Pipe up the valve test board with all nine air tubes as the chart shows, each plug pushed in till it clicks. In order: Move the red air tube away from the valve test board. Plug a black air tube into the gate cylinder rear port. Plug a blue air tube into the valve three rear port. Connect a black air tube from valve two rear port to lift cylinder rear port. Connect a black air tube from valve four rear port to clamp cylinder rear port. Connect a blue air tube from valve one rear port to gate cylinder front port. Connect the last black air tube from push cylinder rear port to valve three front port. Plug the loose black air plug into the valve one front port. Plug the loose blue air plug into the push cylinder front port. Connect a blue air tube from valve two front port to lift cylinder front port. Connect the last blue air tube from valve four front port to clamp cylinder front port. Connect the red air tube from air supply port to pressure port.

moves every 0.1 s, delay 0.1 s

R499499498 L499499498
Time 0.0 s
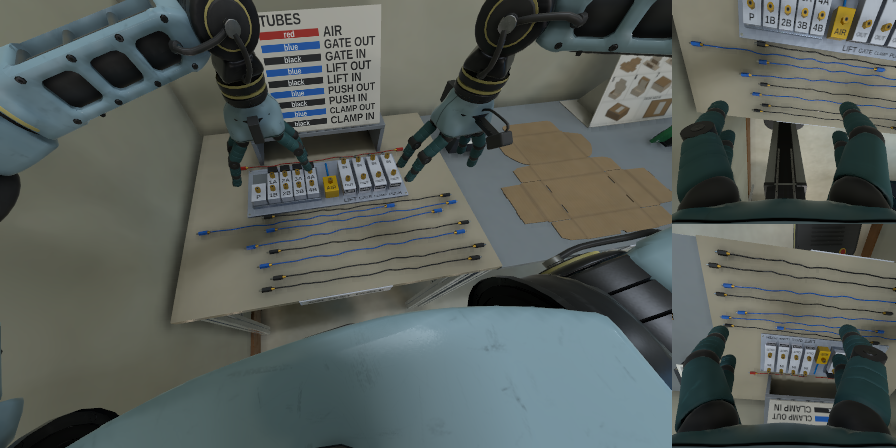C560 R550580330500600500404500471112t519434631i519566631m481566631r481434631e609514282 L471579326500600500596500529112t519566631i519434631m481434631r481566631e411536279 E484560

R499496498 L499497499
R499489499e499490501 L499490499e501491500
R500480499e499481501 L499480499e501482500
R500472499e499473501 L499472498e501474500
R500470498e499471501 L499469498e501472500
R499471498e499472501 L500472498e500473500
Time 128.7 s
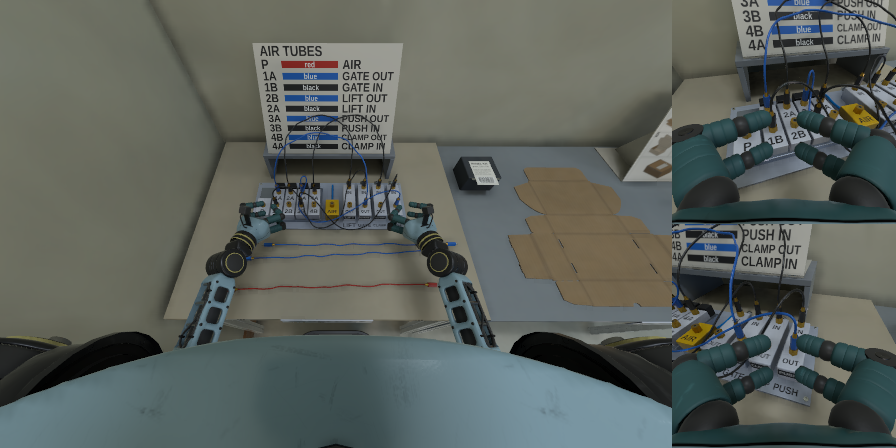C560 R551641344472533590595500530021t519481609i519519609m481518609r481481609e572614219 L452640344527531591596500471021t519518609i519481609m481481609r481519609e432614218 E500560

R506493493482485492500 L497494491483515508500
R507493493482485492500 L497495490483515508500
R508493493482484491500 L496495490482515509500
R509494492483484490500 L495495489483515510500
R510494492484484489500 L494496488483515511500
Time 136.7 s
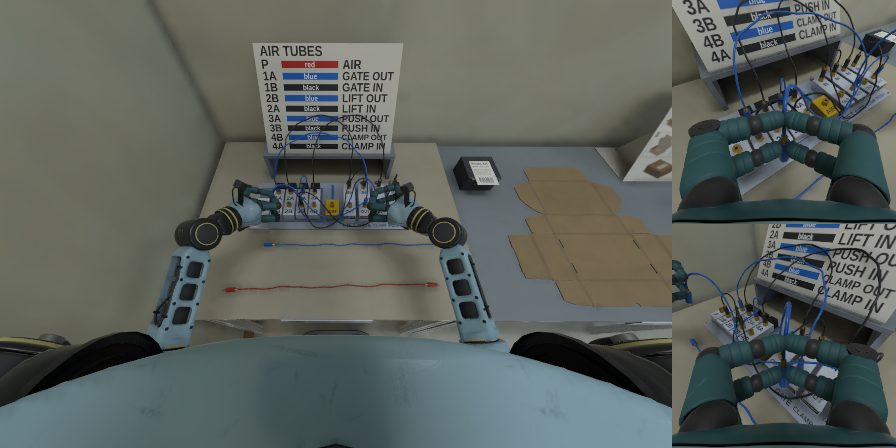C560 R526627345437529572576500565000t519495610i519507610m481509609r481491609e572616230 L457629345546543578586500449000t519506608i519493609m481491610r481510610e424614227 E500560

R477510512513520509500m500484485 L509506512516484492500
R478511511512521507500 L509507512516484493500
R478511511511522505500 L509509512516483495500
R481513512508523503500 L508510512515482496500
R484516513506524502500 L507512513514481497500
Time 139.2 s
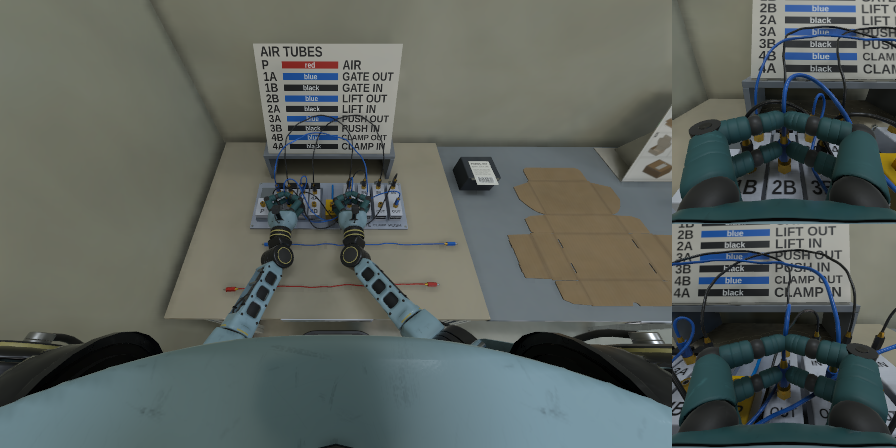C560 R513645361496499600600500504000t519495610i519507610m481509609r481490609e554617247 L461645361500500600600500500000t519506608i519494608m481491610r481510610e443618237 E500560

Lt500495496i500509493m500511491
Lt500494496m500512491r500488491
R500506500 L500506501t500494495i500510492
R500511501 L500511502m500513490r500487490
R500514502 L500514503i500511491r500486489
R500516502 L500516503t500493495m500514489
R501513502 L500513503t500493494i500512490m500514488r500485488
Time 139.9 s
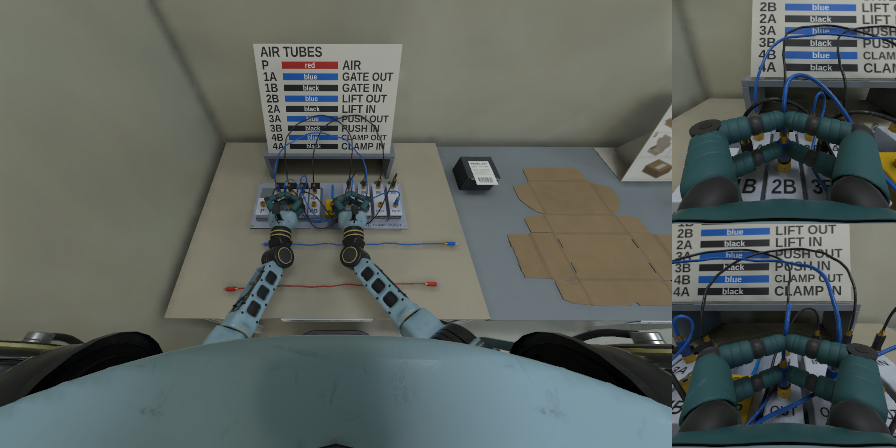C560 R512646362496499600600500504000t519495610i519507610m481509609r481491609e554617249 L461646361500499600600500500000t519506608i519494608m481491610r481510610e442618239 E500560

L500513501t500492494m500515488
Lt500492493i500513489m500515487r500484487
R500512501 Li500513488m500516486
Lt500491493i500514488r500483486
Lt500491492i500514487m500517485r500483485
Li500515487
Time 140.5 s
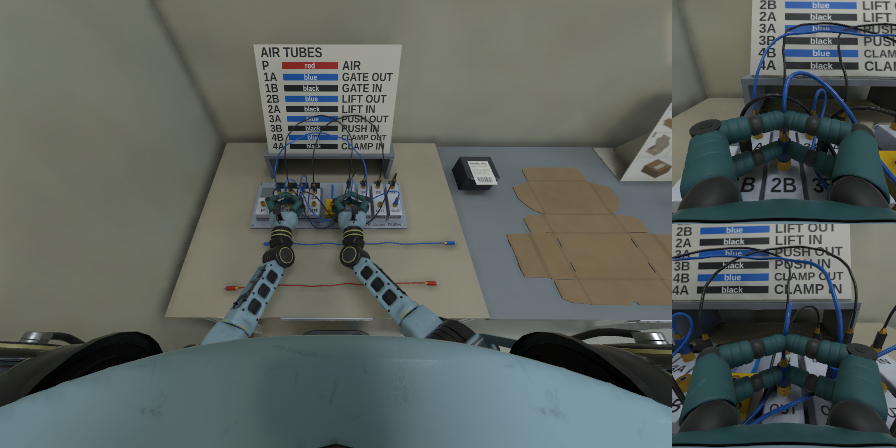C560 R512647363496499600600500504000t519495610i519507610m481509609r481491609e553617251 L461647363499499600600500501000t519505608i519494608m481491610r481510610e442618241 E500560

Lt500490492i500515486m500518484r500482484
Rm500484485r500516485 L500511501
R500506501t500506492i500488488m500489490r500511490 L500506501t500495495i500509491m500512489r500487489
R500501501t500495497i500501496m500500497r500500497 L500502501t500505499i500497498m500500496r500499496
R500500501t500488499i500511499m500509500r500492500 L500501501t500510501i500489501m500491499r500508499
R501499498t500487501i500513501m500510501r500491501 L499500498t500511502i500487502m500490500r500510500
R501495486500499500500i500510502m500510502r500490502 L499495486500501500500t500509502i500490502m500490501r500510501
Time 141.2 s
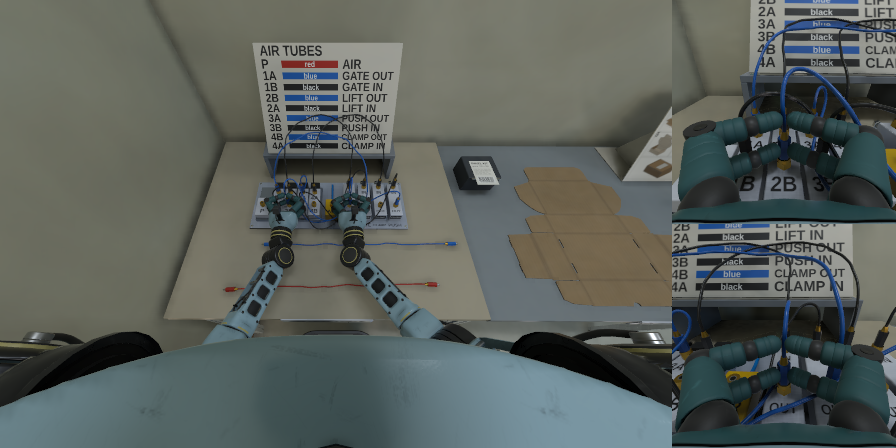C560 R513647361496501600600500504008t519487608i519511608m481513608r481487608e554617247 L461647361500501600600500500008t519512608i519489608m481487608r481513608e443618237 E500560

R504493472498497500500t500496501m500505501r500495501 L500492472499503500500m500496501r500505501
R509489464496491499500m500501500r500499500 L499488464495509500500t500502500m500499500r500501500
R516486466494484499500 L498484466492514501500
R523486474493479499500 L497484474489518502500
R528487482493477499500 L497485482487519503500r500499500
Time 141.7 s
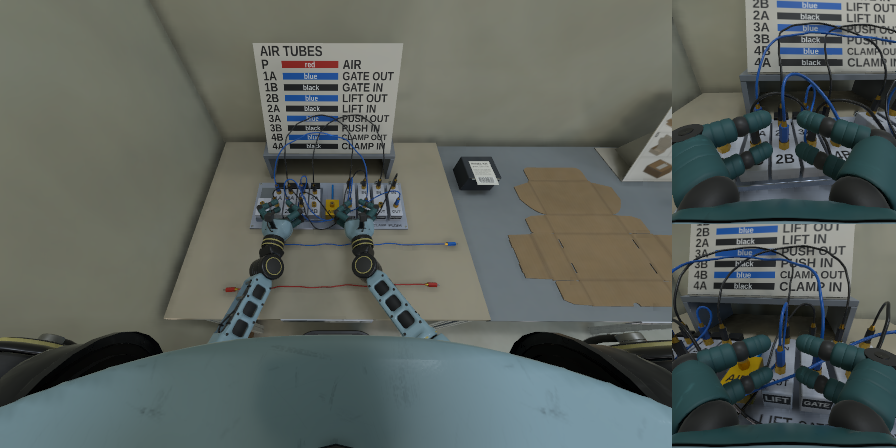C560 R516644351485507599599500515021t519481609i519518609m481519609r481481609e559618235 L461643350510507599599500490021t519519609i519481609m481481609r481519609e439617227 E500560

R535488489492477498500 L497487488486519503500
R541490491490478496500e490496475 L496489491485519504500
R545493490487481494500e487498483 L495490493485519505500
R547496489484484491500 L494491494485518506500
R546500490481487489500 L495492495485518507500
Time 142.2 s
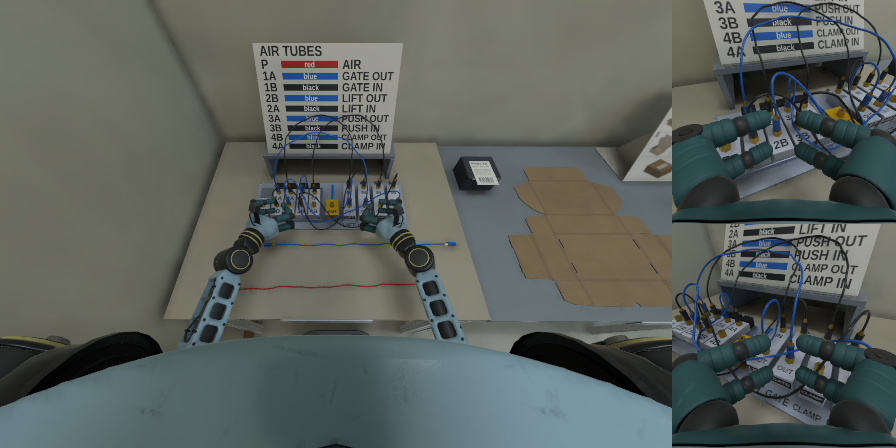C560 R530639345456522587589500545021t519481609i519518609m481519609r481481609e563616223 L460639345535529589593500463021t519519609i519481609m481481609r481518609e432615220 E500560

R545501491480489488500 L496493496485517508500
R541501491480490488500 L496494495485517509500
R538501491481490487500 L495495495485517510500
R535501491482489487500 L495496494485517511500
R532501491483489486500 L495497493485516511500
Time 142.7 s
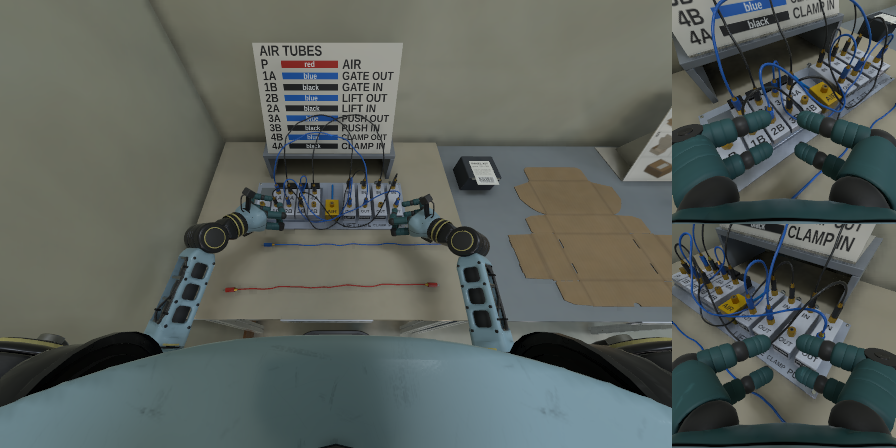C560 R547641341449552569580500560021t519481609i519518609m481519609r481481609e573615225 L458637343550551570581501441021t519519609i519481609m481481609r481518609e420613228 E500560

R530502491483488486500 L495498493486516512500
R529502491484487486500 L496499492486516513500
R528503492485486485500 L496500492487516514500
R527503492486485485500 L496501491487516514500
R526504492487485485500 L496503490488516514500
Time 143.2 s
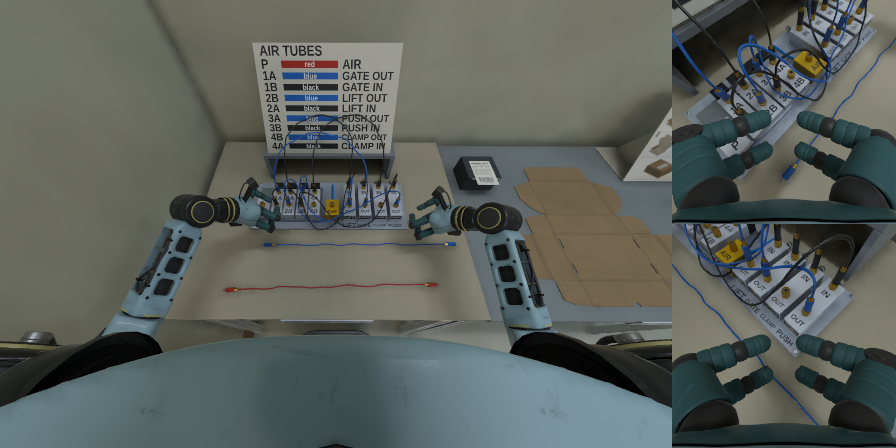C560 R560642336452575545568499573021t519481609i519518609m481519609r481481609e588612235 L457637339552572546566501424021t519519609i519481609m481481609r481518609e410609240 E500560

R526505492487484485500 L496504490489516515500
R525505492488484485500 L496505490490516516500
R524506492490483484500 L497506489490516516500
R524507492491483484500 L497509489491515516500
R523507493492483484500 L497510488492515516500
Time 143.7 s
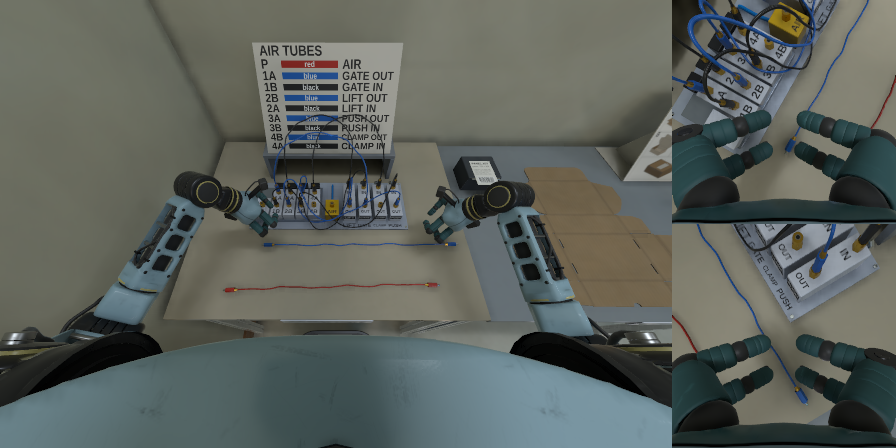C560 R571645333463590521549500587021t519481609i519518609m481519609r481481609e598606245 L455639334541588522546501411021t519519609i519481609m481481609r481518609e405605251 E500560

R523508493493482484500 L497512489493516517500
R522509493494482484500 L497514488493516517500
R523511492495481484500 L497517489494516518500
R523513493496481484500 L498520489495516518500
R523516493497481484500 L498525489497516518500
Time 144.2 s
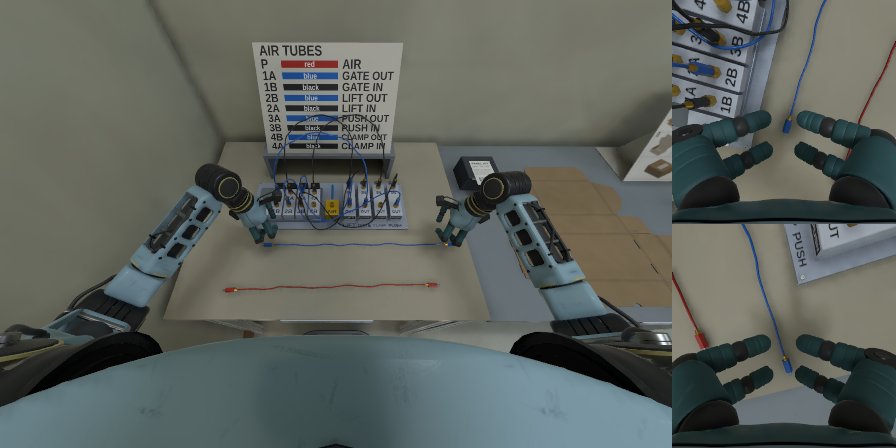C560 R581649329481598505524500597021t519481609i519518609m481519609r481481609e604600251 L453646330521598506525500403021t519519609i519481609m481481609r481518609e405602259 E500560

R522519493497481485500 L498530489497516517500
R518522494498484488500 L498532491498514514500
R512522496499487491500 L499530494499511510500
R506516497500492495500 L499521497500506506500
L500511498
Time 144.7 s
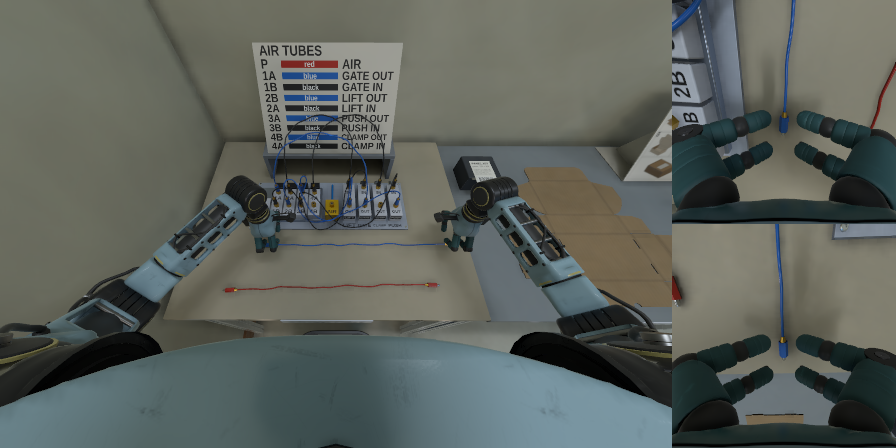C560 R589658327499600499500501600021t519481609i519518609m481519609r481481609e606598253 L452658326501600500505500400021t519519609i519481609m481481609r481518609e408603263 E500560

hold
R500500499
hold
hold
R499513499500500498500t500501499i500498499m500498499r500502499 L499512499500502502500t500499499i500502499m500502499r500498499
R498525498500500496500t500504498i500494497m500494497r500506497 L499524499500503504500t500496497i500507496m500507496r500493496
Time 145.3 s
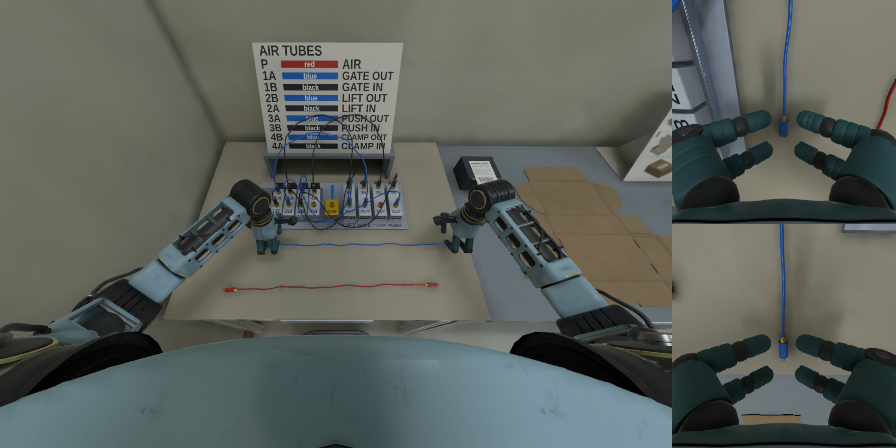C560 R589660327500600500498500600021t519481609i519518609m481519609r481481609e606598253 L452660326500600500504500400021t519519609i519481609m481481609r481518609e409603263 E500560

R498531498500500496500t500502499i500498499m500498499r500502499 L499530499t500498499i500503498m500503498r500497498
R498527499t500505498i500494497m500494497r500506497 L500527499t500496498i500507496m500506496r500494496
R499518499t500501500i500499500m500499500r500501500 L499519499t500500501i500500501m500500501r500500501
R499512499t500503499i500495498m500495498r500505498 L500512498t500498499i500504499m500504499r500496499
Rt500500501i500500501m500500501r500500501 L500506498t500501501i500499502m500499502r500501502
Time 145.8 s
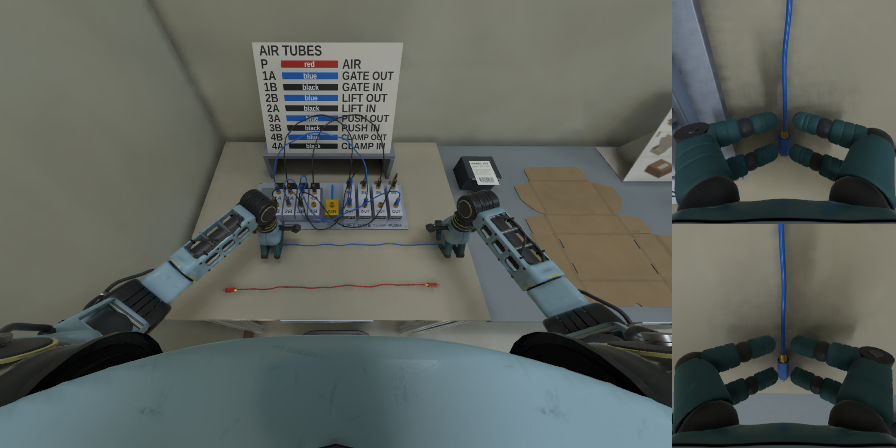C560 R589670327504600499498501600011t519486607i519513607m481513606r481487606e603601254 L452670326496600500501500400011t519515607i519487606m481487606r481513606e412605263 E500560

Rt500499502i500503503m500502503r500498503 Lt500498500i500503500m500503500r500497500
Rm500503503r500497503 Lt500501502i500497503m500497503r500503503
Li500497502r500503502
hold
hold
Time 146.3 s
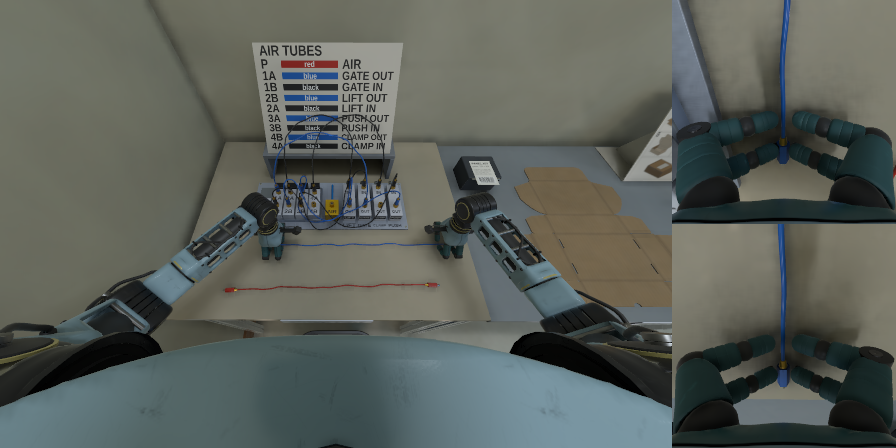C560 R589671327504600499498501600014t519485609i519515609m481515609r481486609e602601254 L452671326496600500501500400012t519515609i519487608m481486608r481513608e412605263 E500560

Rt500505500i500495500m500495500r500505500 Lt500495500i500505500m500505500r500495500
Li500505500r500495500
Rt500505500i500495500m500495500r500505500 Lt500495500i500505500m500505500r500495500
Rt500505500i500495500m500495500r500505500 Lt500495500i500505500m500501500r500500501
Rt500505500i500495500m500501500r500499500 Lt500495500i500505500r500501500
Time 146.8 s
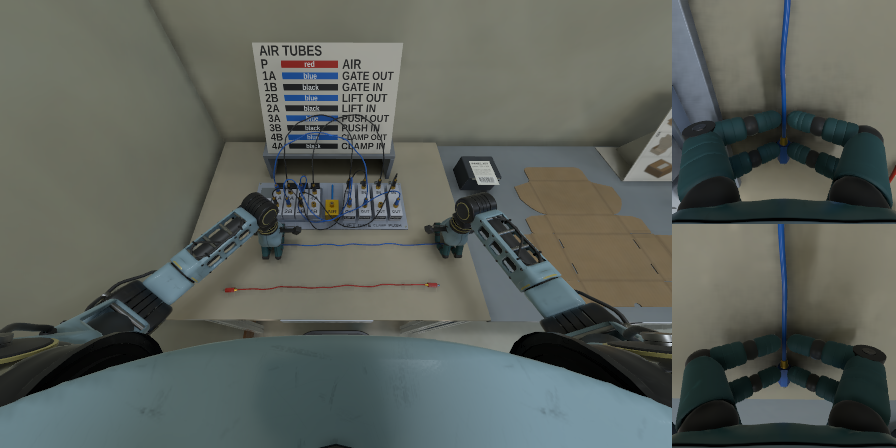C560 R589671327504600500498501600004t519490609i519510609m481511609r481489609e602601254 L452671326496600500501500400004t519510609i519490609m481489610r481511609e412605263 E500560

Rt500505500i500495500m500501500 Lt500495500i500505500m500500499
Rt500501499i500497498m500495498r500505498 Lt500498499i500503498m500506497r500494497
Rt500502497i500496496m500493496r500508496 Lt500498498i500504497m500507497r500493497
Rm500493497
Ri500496497r500506497 Li500504497
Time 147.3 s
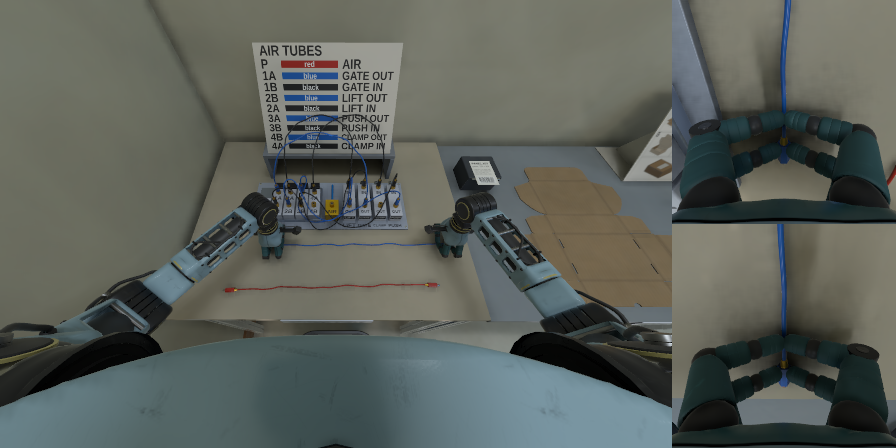C560 R589671327504600500498500600000t519493609i519507609m481510609r481491609e602601254 L452671326496600500501500400000t519507609i519493609m481490609r481510609e412605263 E500560

Rt500503498i500496497m500493496
Ri500495497r500507496
Ri500495496m500492495r500508495
Rt500504498i500494496
Rt500504497i500493495m500491494r500509494
R500497499r500510494 L499497499
R500493499t500505496i500492494m500490493r500510493 L499493499
R499484499501501501500r500511492 L500483500500499499500
R499473499500504502500i500491493m500489492 L500472499500498497500
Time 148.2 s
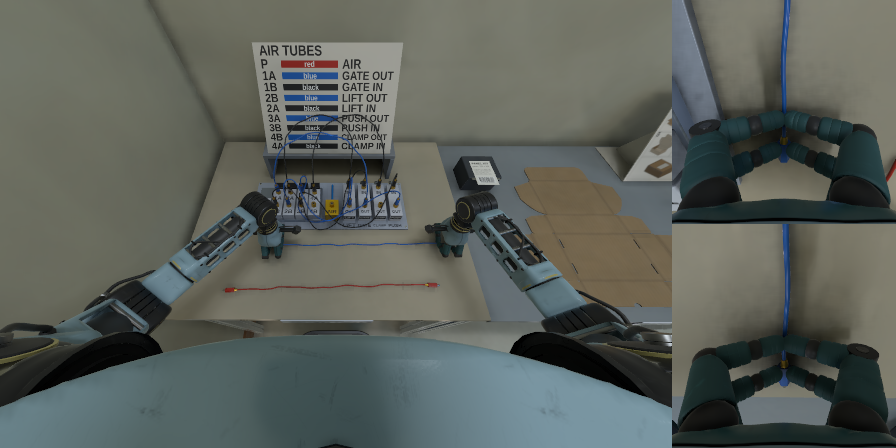C560 R589670327504600500498500600000t519494608i519506609m481510610r481491610e602601254 L452670326496600500501500400000t519507609i519493609m481490610r481510609e412605263 E500560

R496461500500508505500t500506496m500488491r500512491 L502458500500496494500
R493451502500512509500 L503446500500492490500
R489447504501515512500t500506495i500490492m500487490r500513490 L505440502501489486500
R486450506502517513500t500507494i500489491 L507443504502487483500e489493498
R483457507502518514500m500486489r500514489 L509451505503486481500
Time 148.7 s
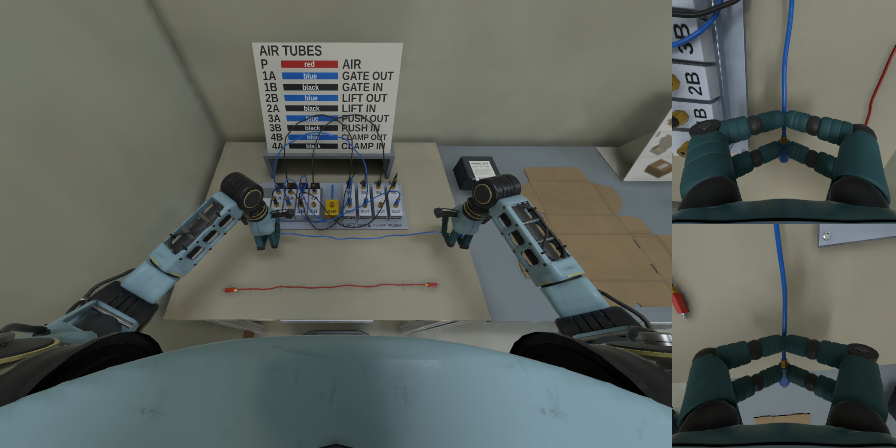C560 R586653328494600501512500599000t519494608i519506609m481509610r481491610e606598253 L454651326508600502511501401000t519507609i519493609m481490610r481510609e408603262 E500560

R481463509503518514500i500488490r500514488 L511460507503486480500
R479469509504518515500t500508494m500485488r500515488 L511467508504486480500
R478473509505518515500t500508493i500487489m500484487r500515487 L512473508505486480500
R477477509506518515500r500516487 L512479508506487480500
R477480510507517515500t500509492i500487488m500484486r500516486 L512483509507487480500
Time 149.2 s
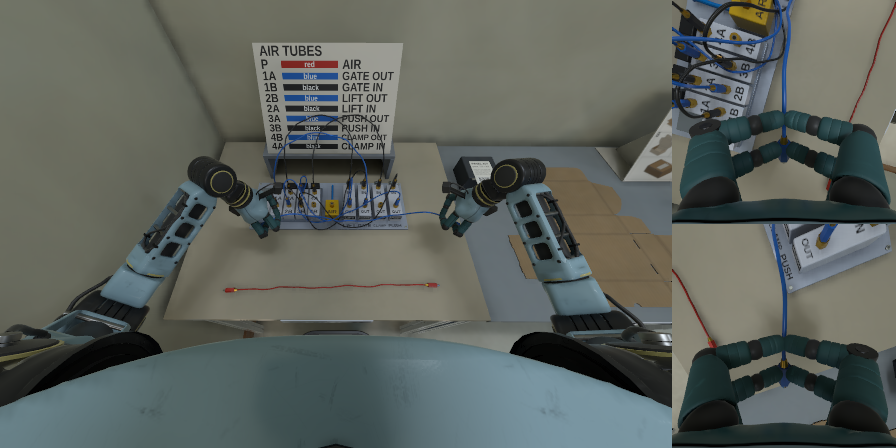C560 R578639332475596511538500593000t519494608i519506608m481509610r481491610e604600252 L459636330534593512531501405000t519507609i519493609m481490610r481510609e405602258 E500560

R476483510508516514500i500486487m500483485r500517485 L512487510508488480500
R475486510509516514500 L513489510509488480500
R475488510510516514500t500510491i500485486m500482484r500518484 L513492510510488480500
R475491510510515515500 L513493510511488480500
R475492510511515515500i500484485m500481483r500519483 L513495510511488481500
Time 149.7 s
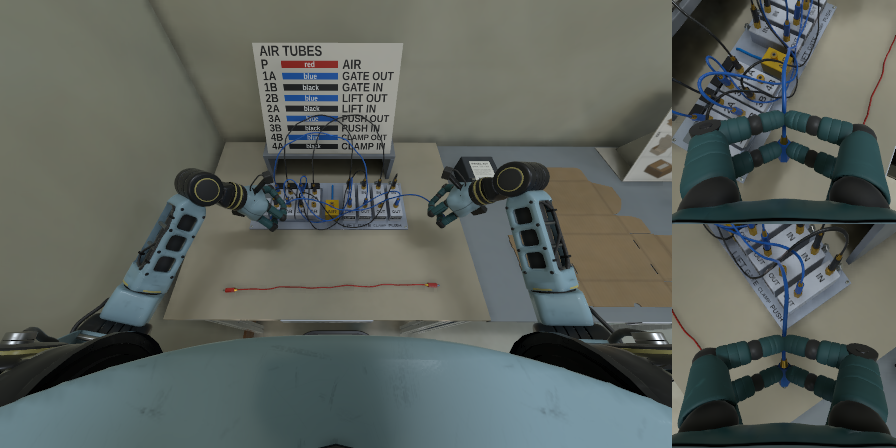C560 R567632338461587529559499581000t519494608i519506608m481509610r481491610e598605249 L465630335555578530547500412000t519507609i519493609m481490610r481510609e408606250 E500560

R474494510513514514500 L514497510512488481500
R474496509514514514500 L514498510512487482500
R475497510514513513500 L514499510513487483500
R476498509515513513500 L514500510514487484500
R476499509515513513500 L514502510514487484500
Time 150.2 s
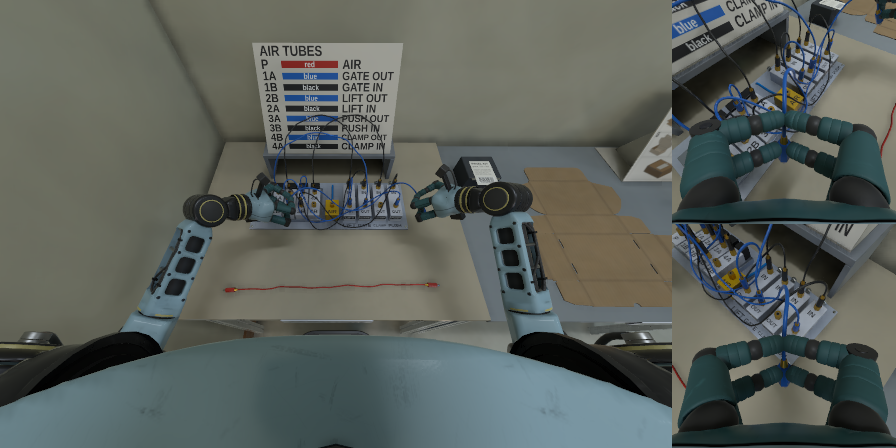C560 R557630343453571552574500567000t519494608i519506608m481509610r481491610e588612242 L471629341566555552562500421000t519507609i519494609m481490610r481510609e415612240 E500560

R477501509516513512500 L514503510515486485500
R478502509516513512500 L514504510515485486500
R479503508517513510500 L514504510515484487500
R480504508517514510500 L515504510514483488500
R481505508518514509500 L514505509514482490500
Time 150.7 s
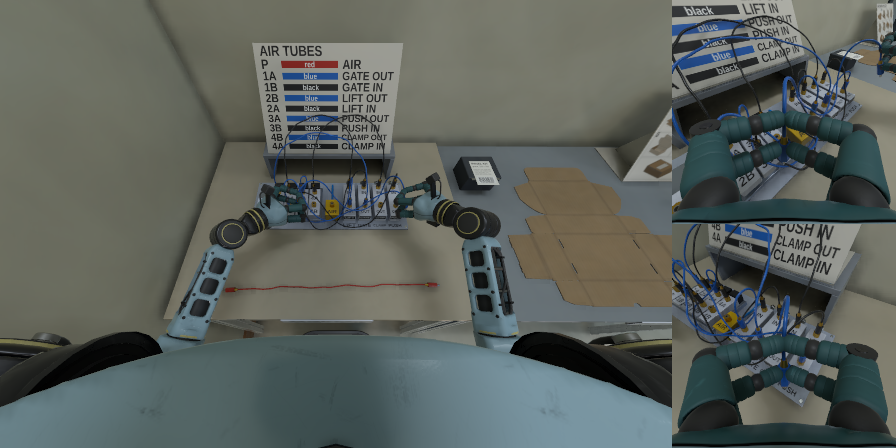C560 R547630348454548575585500552000t519494608i519506608m481509610r481491610e575616232 L477629346562528574577500436000t519507609i519494609m481490610r481510609e426615231 E500560

R483506508518514508500 L514505509513480491500
R484506507517515507500 L512506509513479493500
R486507507517516506500 L512507510511478495500
R487508508516517505500 L509510509509477497500
R489510509516517504500 L508511510507476498500
